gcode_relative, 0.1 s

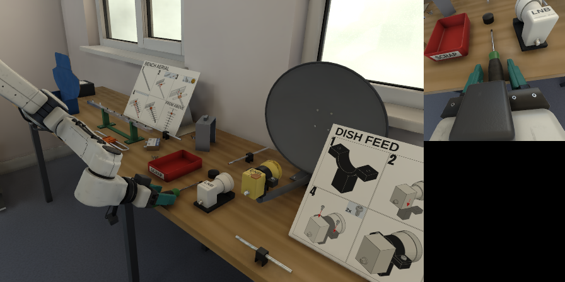R 704 -204 22, 87 -11 -48, -13 -99 0, 56. Base. Camera 169 -772 526, 74 55 -39, 61 -79 2

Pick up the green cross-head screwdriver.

G91 G1 X1.1 Y0.1 Z-2.1 A-0.6 B-5.3 C0.0 S55.8
